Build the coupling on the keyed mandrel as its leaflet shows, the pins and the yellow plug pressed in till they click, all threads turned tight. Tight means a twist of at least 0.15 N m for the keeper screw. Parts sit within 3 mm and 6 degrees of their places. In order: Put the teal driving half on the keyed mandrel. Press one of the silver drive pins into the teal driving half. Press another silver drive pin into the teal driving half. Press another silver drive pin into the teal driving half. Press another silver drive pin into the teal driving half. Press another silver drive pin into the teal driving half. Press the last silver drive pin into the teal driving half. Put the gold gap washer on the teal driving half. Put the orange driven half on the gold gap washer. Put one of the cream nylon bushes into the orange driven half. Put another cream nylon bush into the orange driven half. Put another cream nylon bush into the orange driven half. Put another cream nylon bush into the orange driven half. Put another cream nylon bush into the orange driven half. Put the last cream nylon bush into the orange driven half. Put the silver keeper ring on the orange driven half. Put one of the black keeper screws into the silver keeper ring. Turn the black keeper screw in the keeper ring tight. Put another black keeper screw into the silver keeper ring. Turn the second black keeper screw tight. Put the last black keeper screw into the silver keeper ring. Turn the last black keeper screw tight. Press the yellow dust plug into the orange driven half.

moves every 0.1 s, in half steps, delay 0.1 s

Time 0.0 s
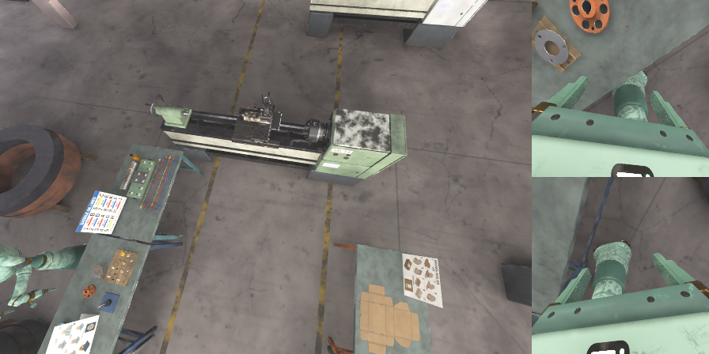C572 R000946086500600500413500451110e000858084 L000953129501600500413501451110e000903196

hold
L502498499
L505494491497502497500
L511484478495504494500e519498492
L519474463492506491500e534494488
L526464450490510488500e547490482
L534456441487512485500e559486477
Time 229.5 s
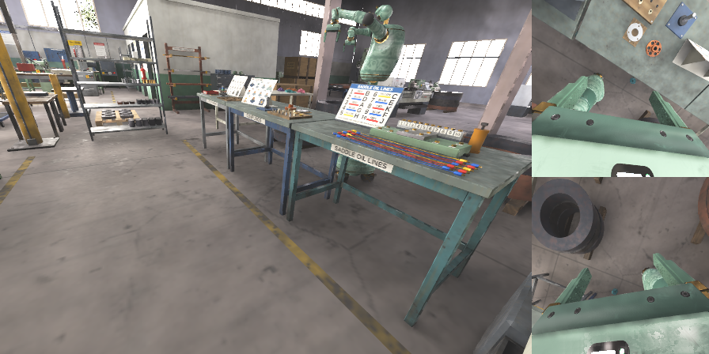C526 R753435999518591538590500456110e812384999 L638436830491599489421499562110e699397788

B512505439
B514506433
B515507428
B515507424
B516507421
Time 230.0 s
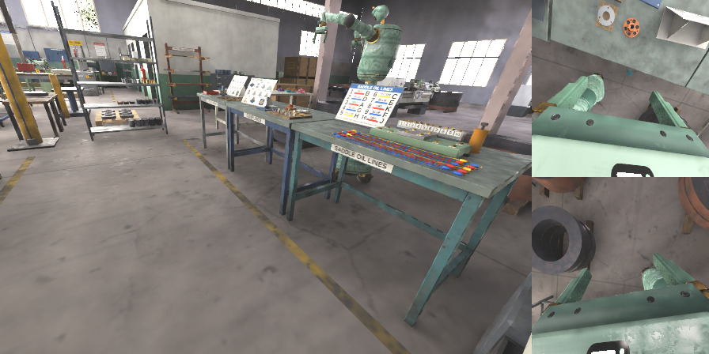C526 R780435999527591532576500435110e834384999 L620436868488599492439499579110e669397812

B517508419
B517508417
B517508416
B517508417
B517507418
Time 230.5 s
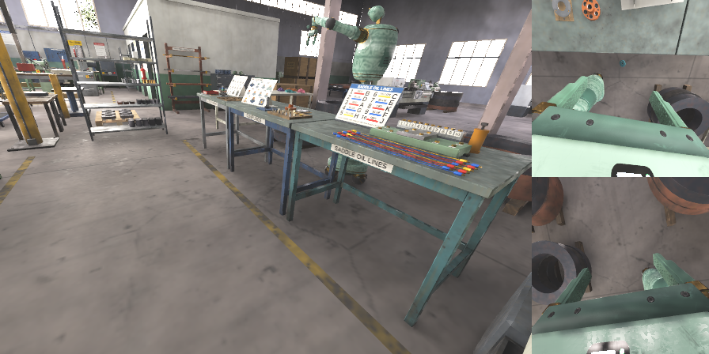C526 R813435999536591523553500415110e858384993 L610436921486599496466500594110e641397852

B517507420
B516507423
B515507426
B514506431
B513506436
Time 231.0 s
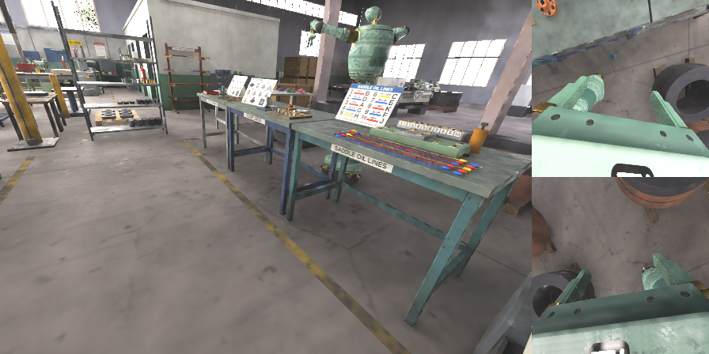C526 R842435999541591511526500404110e875384968 L617436972486599500494500600110e626397897

B512506441
B510505448
B509504455
B508504463
B506503470
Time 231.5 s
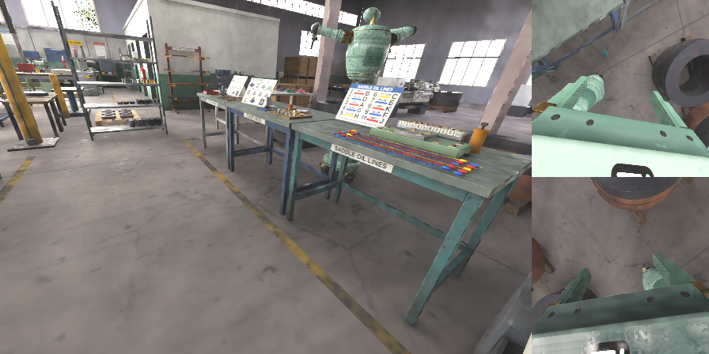C526 R860435999542591503507500400110e883384948 L630436999486599502514500599110e624397931

B504502478
B503501487
hold
hold
hold
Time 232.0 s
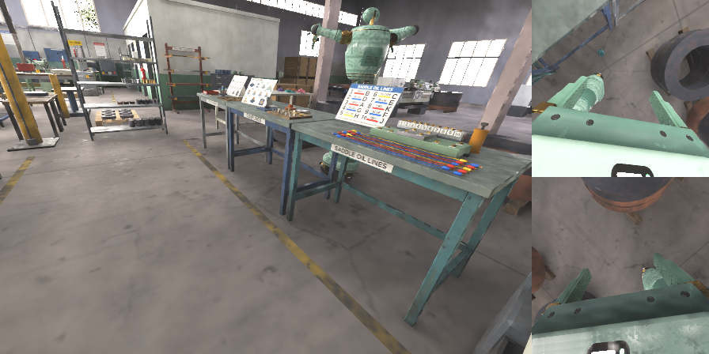C526 R864435999542591501501500400110e884384941 L635436999486599503520500598110e625397942

hold
L500502500
L502504504500504500500
L501510508502506502500
L503516514502510502500
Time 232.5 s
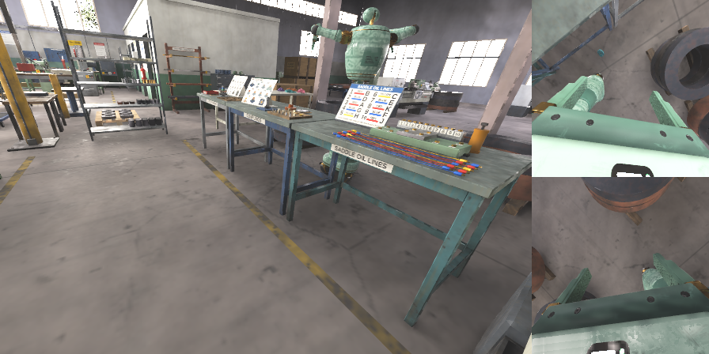C526 R864435999542591501501500400110e884384941 L635436999486599504522499598110e625397942

L503522518502514502500
L505526522504516504500
L506532526504520504500
L508538531506526506500
L508544537508530507500
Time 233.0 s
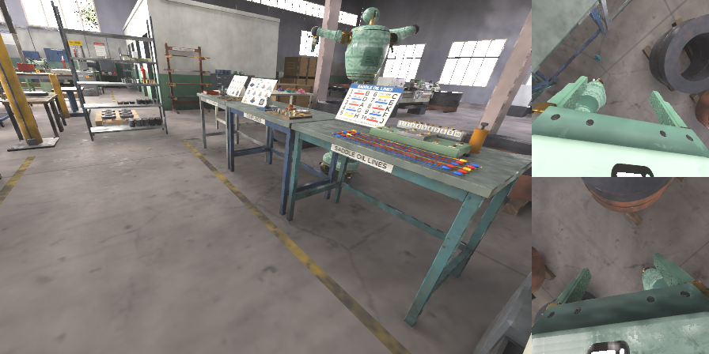C526 R864435999542591501501500400110e884384941 L636444999484598508536498593110e626399945

L509550541507534508500
L511556543507538510500
L513560545509544511500
L517564549511550513500e503542514
L519568551513554517500e503548514
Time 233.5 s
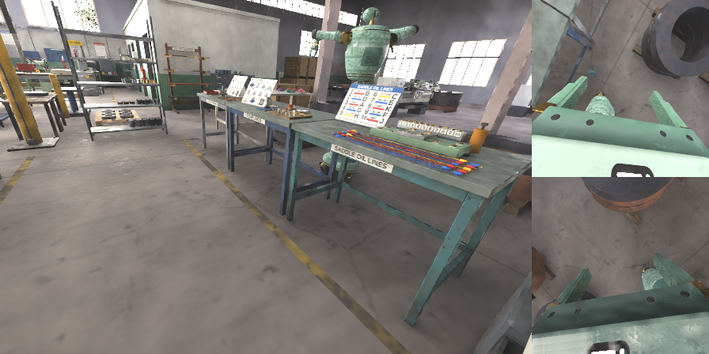C526 R864435999542591501501500400110e884384941 L638459999480596521567497574110e627405950

Re500500500 L523572550515558519500e503546510
L529574550517564521500e505546508
L535576546517570523500e506552506
L541576543518576527500e506556502
L548576539522578531500e508560501
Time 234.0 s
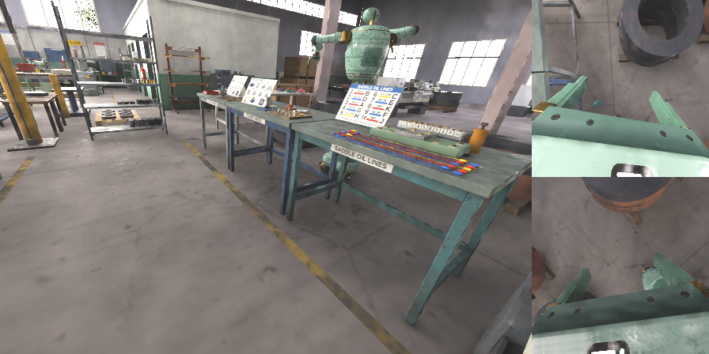C526 R864435999542591501501500400110e884384941 L646479999482588544597507524110e629418953

L552574535524578536500e510566497
L548568529525574542500e511568491
L538560525527566544500e513564491
L529552520527556546500e513558489
L517546515525546548500e515556487
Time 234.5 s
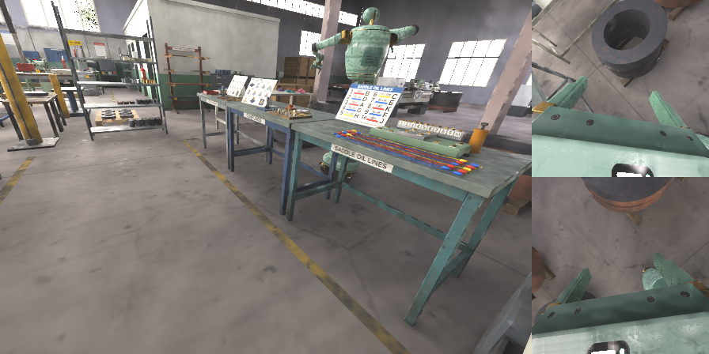C526 R864435999542591501501500400110e884384941 L657497999491571570583544466110e632435953

L507542508523538550500e515554485
L502540504523532550500e515550485
L498540500523530552500e517550481
L500540494521530551500e517550479
L503544484517528551500e518548475
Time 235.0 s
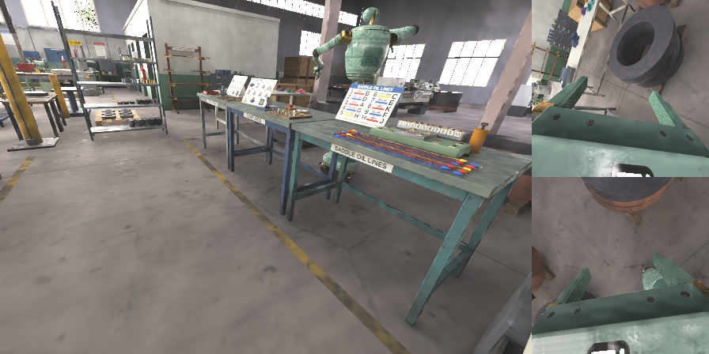C526 R864435999542591501501500400110e884384941 L659508999489551585539581457110e636449949

L510548477515530551500e518548473
L514550471513530551500e520546471
L520554465511532551500e520546469
L529556460509534549500e520544467
L537558456505536542500e520540465
